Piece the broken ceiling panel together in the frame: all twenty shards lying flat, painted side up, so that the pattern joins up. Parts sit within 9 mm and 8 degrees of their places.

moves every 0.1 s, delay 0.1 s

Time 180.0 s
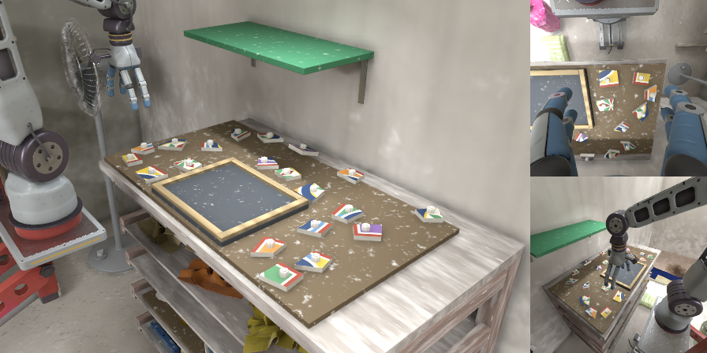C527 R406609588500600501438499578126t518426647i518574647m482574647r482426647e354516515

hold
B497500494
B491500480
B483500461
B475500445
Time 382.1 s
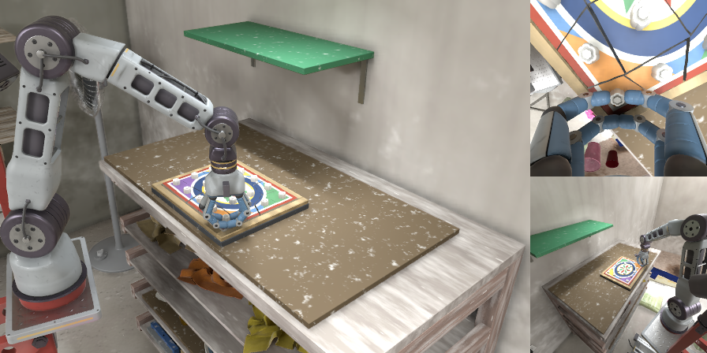C527 R478662507502600499599498514014t518484631i518514631m482505629r482495630e394554503

hold
Rt500506497i500491496m500493496r500507496
Rt500501500i500499500m500499500r500501500
R500499500t500499500i500501500m500501500r500499500
R500498500
R500493500t500499499i500500499m500501499r500499499
R500487500t500499499i500501499
R500475498t500495500i500504500m500504500r500496500
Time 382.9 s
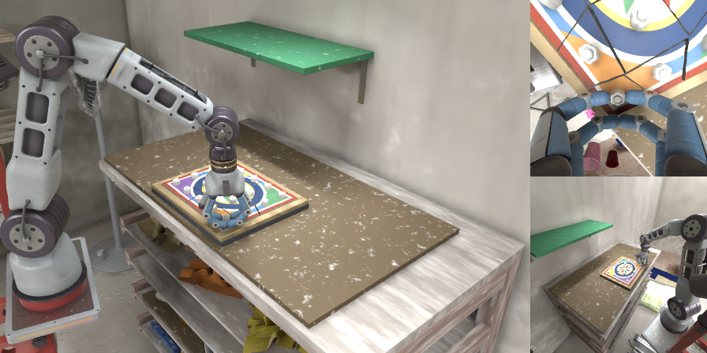C527 R478660507502600499599498514017t518482631i518516631m482507629r482493630e393554503

R501465495t500493501i500508500m500512501r500488501
R501454485t500491501i500510500m500516501r500484501
R502452476t500491501i500511500m500517501r500483501
R502456471500500501500t500492500i500509500m500513501r500487500
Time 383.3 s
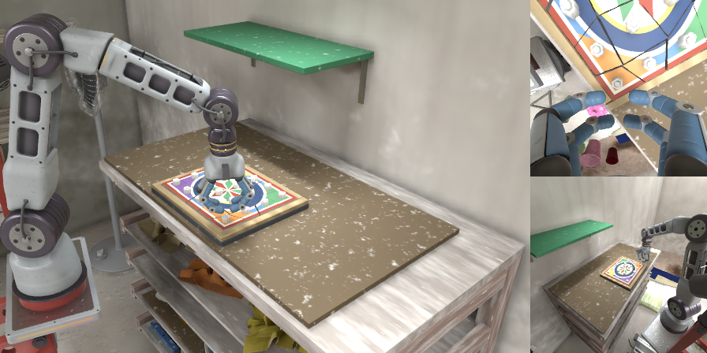C527 R478645503502600499599498514034t518474631i518524631m482519630r482481631e387553501

R502466472t500496499i500505500
R501477478t500500499m500504500
R501486486r500498500
R501495493
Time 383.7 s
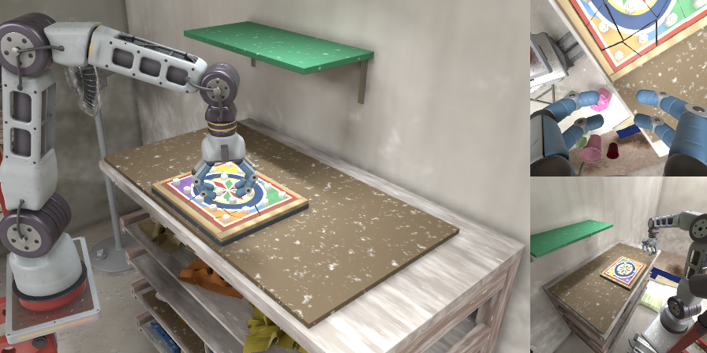C527 R479632493502600499599499514045t518469631i518530631m482529631r482471631e385552500

R500498498
hold
hold
hold
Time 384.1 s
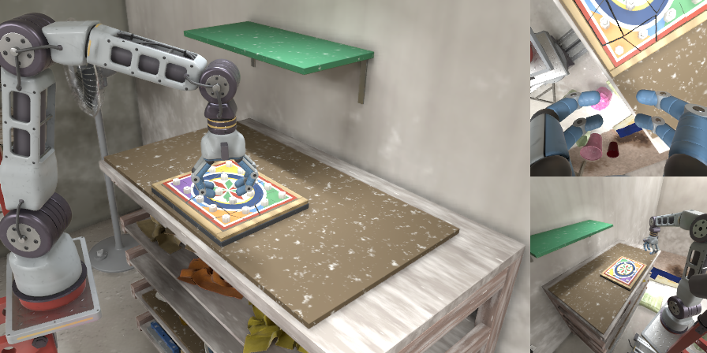C527 R479631492502600499599499514044t518470631i518530631m482530631r482470631e385552500

hold
hold
hold
hold
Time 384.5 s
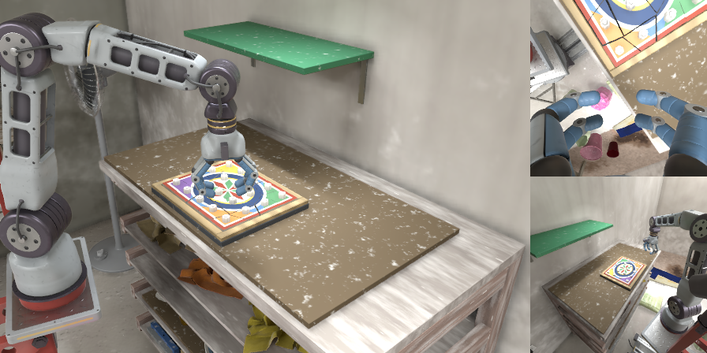C527 R479631492501600499599499514044t518470631i518530631m482530631r482470631e385552500

hold
hold
hold
hold
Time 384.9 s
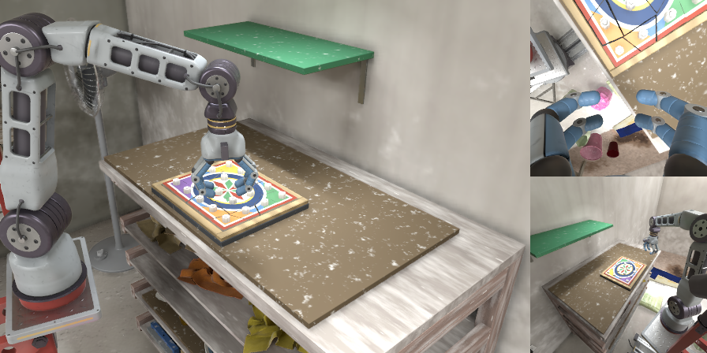C527 R479631492501600499599499514044t518470631i518530631m482530631r482470631e385552500

done
